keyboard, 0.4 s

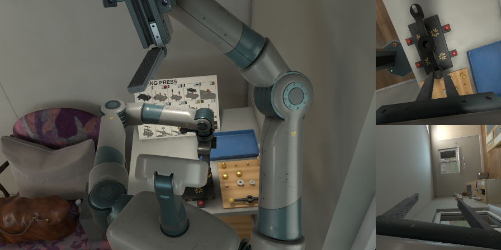R -106 216 422, -15 -9 -98, 22 97 -12, 128. L -5 1122 1007, 0 100 0, 13 0 99, 28. Base. Camera 2119, -5 66 75, 100 7 0

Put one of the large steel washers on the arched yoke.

L> a1 z15
